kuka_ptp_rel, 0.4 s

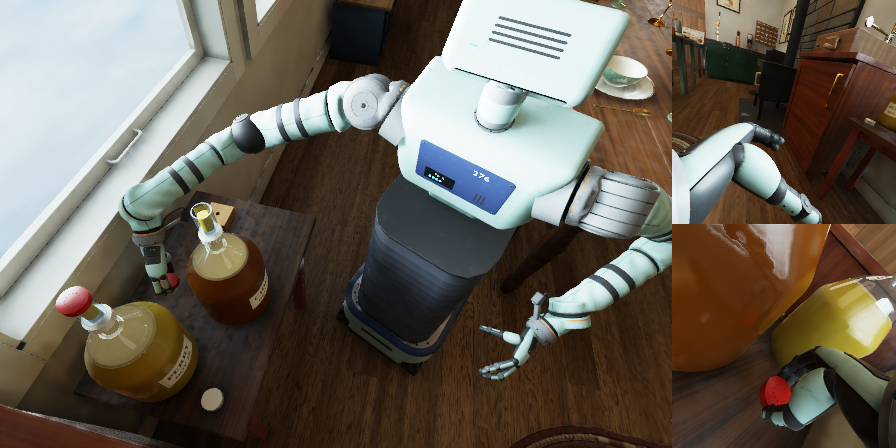R joints 43 61 -18 60 115 -74 -39, 592 -452 689, 0 -1 -100, 71 71 -1, 35, tips 13 16 104, 18 63 105, 4 63 105. L joints -39 43 -9 132 47 -2 48, 271 235 676, 34 -78 -53, -91 -42 3, 81, tips 13 10 103, 18 -89 104, 3 -89 105. Torso joints 130. Base. Camera 680 62 1485, -49 -31 -82, -59 80 5

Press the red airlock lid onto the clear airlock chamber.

R: PTP_REL {A1 -8.53, A2 8.40, A3 6.46, A4 4.40, A5 8.71, A6 -4.49, A7 -1.33}
R: GRIP(20.2)
R: SET_thumb({thumb_x -0.2, thumb_y 0.0, thumb_z 1.0})
R: SET_index({index_x 0.0, index_y 1.2, index_z 0.3})
R: SET_middle({middle_x -0.5, middle_y 1.2, middle_z 0.5})
L: PTP_REL {A1 0.06, A2 0.00, A3 0.01, A4 -0.03, A5 0.04, A6 -0.06, A7 0.04}
